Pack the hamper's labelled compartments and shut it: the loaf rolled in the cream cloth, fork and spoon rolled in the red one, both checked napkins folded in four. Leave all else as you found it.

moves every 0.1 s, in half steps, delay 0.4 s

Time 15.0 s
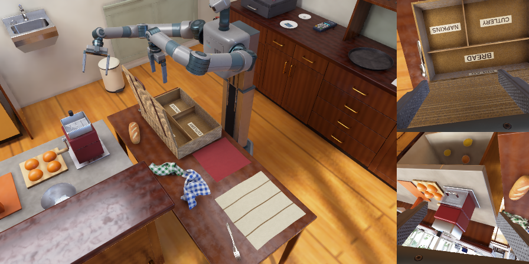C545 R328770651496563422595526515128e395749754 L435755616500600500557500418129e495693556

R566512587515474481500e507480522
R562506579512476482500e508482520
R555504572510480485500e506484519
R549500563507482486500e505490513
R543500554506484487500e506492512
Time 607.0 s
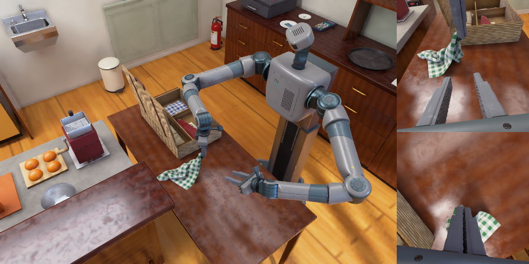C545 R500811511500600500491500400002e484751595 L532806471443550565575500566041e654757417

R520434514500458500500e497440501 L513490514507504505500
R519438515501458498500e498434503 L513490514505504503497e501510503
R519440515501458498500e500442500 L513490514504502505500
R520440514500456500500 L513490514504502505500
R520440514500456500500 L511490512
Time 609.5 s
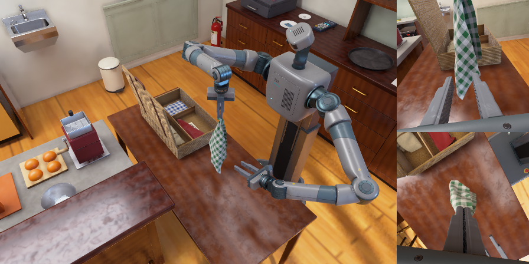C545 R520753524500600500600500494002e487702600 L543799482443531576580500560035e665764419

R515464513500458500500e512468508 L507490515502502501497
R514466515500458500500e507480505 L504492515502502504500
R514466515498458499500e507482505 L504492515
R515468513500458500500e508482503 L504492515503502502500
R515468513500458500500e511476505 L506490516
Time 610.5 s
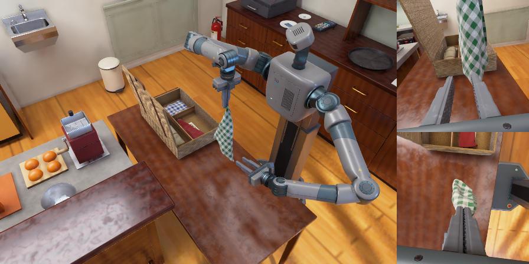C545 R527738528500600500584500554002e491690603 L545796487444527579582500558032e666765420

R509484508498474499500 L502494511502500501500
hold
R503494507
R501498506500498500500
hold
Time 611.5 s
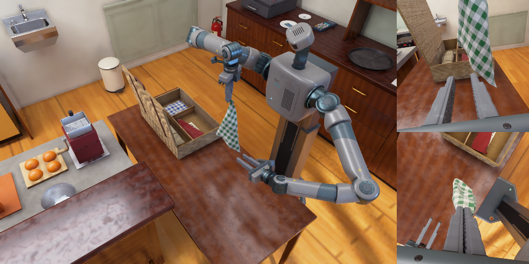C545 R530731530500600500558500581002e493685604 L546794490445524580582500557029e666765420

hold
hold
hold
hold
hold
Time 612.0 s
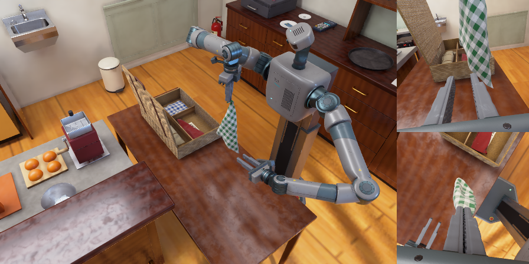C545 R530731530500600500558500581002e493685604 L546794490445524580582500557029e666765420

hold
hold
hold
hold
hold
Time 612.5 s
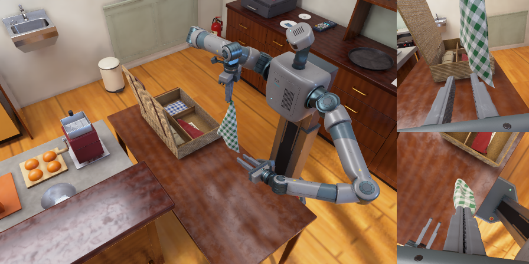C545 R530731530500600500558500581002e493685604 L546794490445524580582500557029e666765420

hold
hold
hold
hold
hold
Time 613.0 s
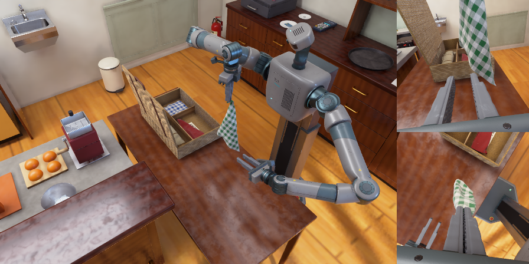C545 R530731530500600500558500581002e493685604 L546794490445524580582500557029e666765420

hold
hold
hold
hold
hold
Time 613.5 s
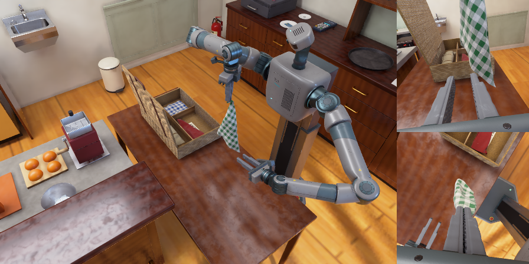C545 R530731530500600500558500581002e493685604 L546794490445524580582500557029e666765420

R502498504500506500500 L501498506
R502498504500514500500 L502498508
R502498504500524500500 L500500510
R501498503500532500500 L501500513
R501498503500536500500 L501500513
R501498503500538500500 L501500516
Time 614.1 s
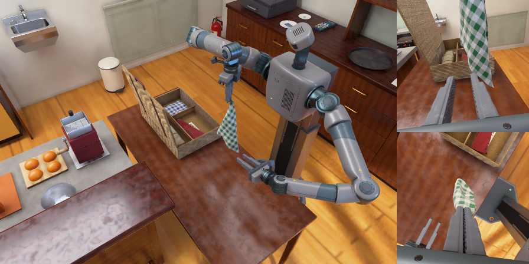C545 R530731530500600500559500581002e494685604 L546794490445524580582500557029e666765420

R499498504500538500500 L500500514
R501498506500538500500 L500500514
R501498506500538500500e509484508 L501500513
R502498504500538500500 L503500514
R501498503500538500500 L503500514
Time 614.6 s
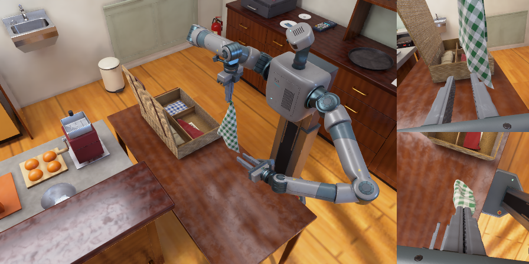C545 R530731530500600500576500566002e495683605 L546794492445524580582500557029e666765420

R501498503500538500500 L501500516
R501498503499538502500 L500500514
R501500503499538502500 L500500514
R502500504500538500500 L501500513
R501498506500538500500 L501500513
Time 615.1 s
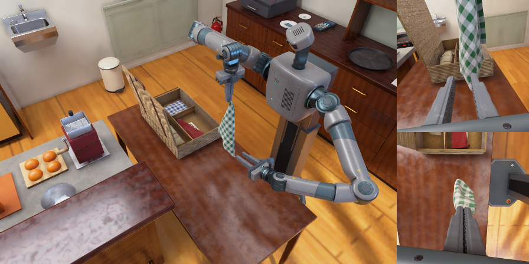C545 R530731530501600500591499542002e496679607 L547794494445524580582500557029e665766420

R501498506500540500500 L501500513
R501498503500540500500e510484507 L500500514
R501498503500538500500 L501500516
R501498503500538500500 L501500516
R502498504500538500500 L501500516
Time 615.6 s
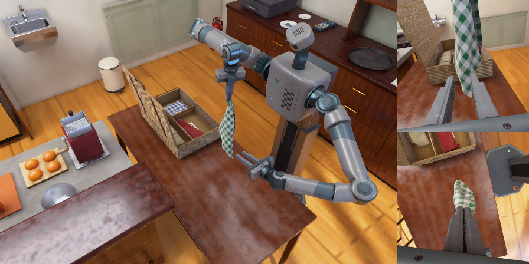C545 R530731530500600500599500514002e498676608 L547795497445524580582500557029e665766420

R502498504500538500500 L500500514
R502498504499538502500 L500500514
R499498504499538502500 L501500513
R499500504500538500500 L503500514
R501498503498538499500e511484505 L501500513
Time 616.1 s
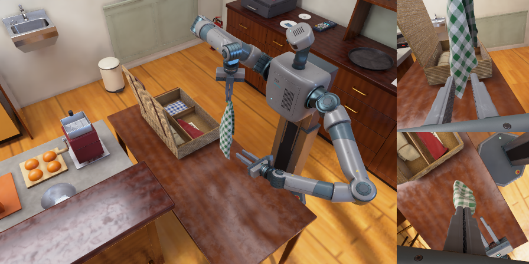C545 R530731530500600501599500485002e500673609 L547795499445524580582500557029e664767420

R501498503498538499500 L500500514
R502498504500538500500 L500500514500500500497
R502498504500538500500 L501500516
R501498503500538500500 L501500516
R499498504499538502500 L501500513
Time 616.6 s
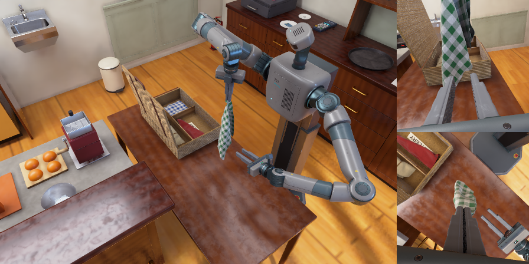C545 R530731530500600501592500461002e502670610 L547796501445524580582500557029e663767420

R499500504499538502500 L501500513
R501498506500532500500 L500500510
R502498504500524500500 L500500510
R501498503500514500500
L501498506
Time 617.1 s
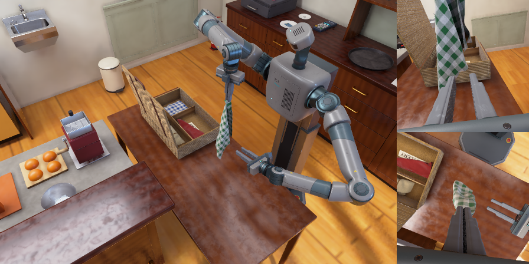C545 R530731530501600500575500434002e505667612 L547796504445524580582500557026e662767420

hold
hold
hold
hold
hold
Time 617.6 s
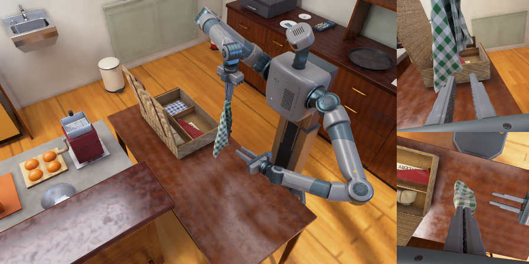C545 R530731530500600500564500423002e506665612 L546796505445524580582500557026e662768420

R501498506
hold
hold
R502500504
hold
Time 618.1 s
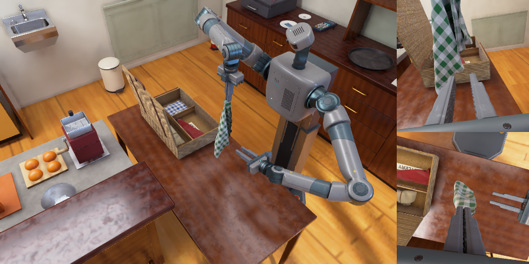C545 R530731530500600500564500423002e506665612 L547796505445524580582500557026e662768420

hold
hold
hold
hold
hold
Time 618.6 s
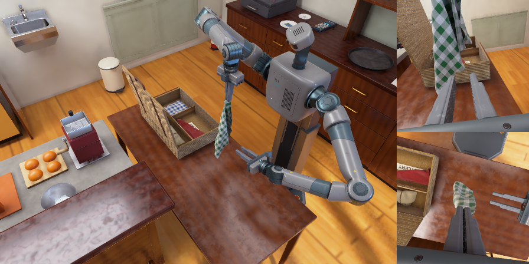C545 R530731531500600500564500423002e506665612 L547796505445524580582500557026e662768420

L497490501500504500500
L494480498500510500500
L489468498502516501500
L486460500502520501500
L483454503502524501500e445492496
L484452506502528501500
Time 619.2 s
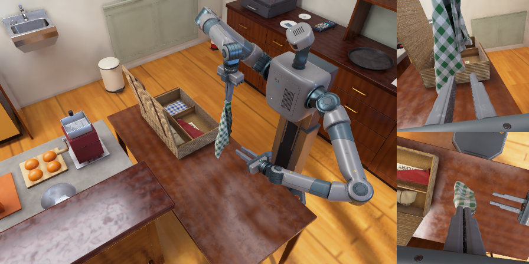C545 R530731531500600500564500423002e506665612 L546796505446524581583500556026e662768420

L485456511502530501500
L487462515502530501500
L488468521502530501500
L490474525502530501497
L491482528502530501497
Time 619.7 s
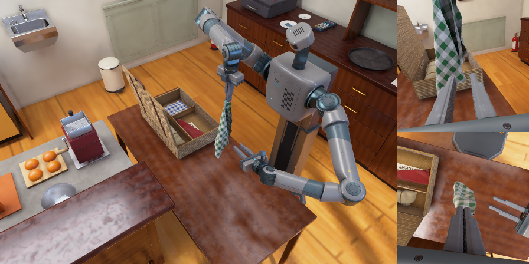C545 R530731531500600500564500423002e506665612 L543787505460523589591500541026e653766419

L492488529502528501500
L492494536502520501500
L492500543
L494504540500504500500
L497506532
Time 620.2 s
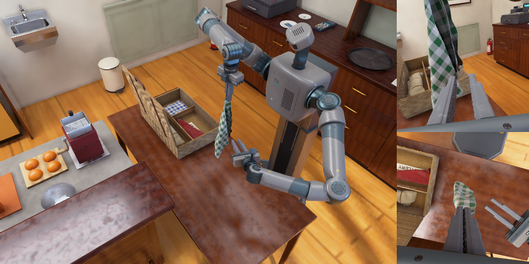C545 R530731531500600500564500423002e506665612 L541782509481521596598500520023e637767421

L499504519
hold
R501498503 L501500506
hold
hold
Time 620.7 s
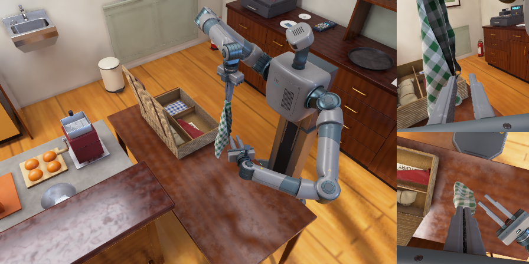C545 R530731531500600500564500423002e506665612 L539782516487521597599500513023e628769423

L504496505
L507492507
L510488510
L511486512e501488496
L510488517
L511490520
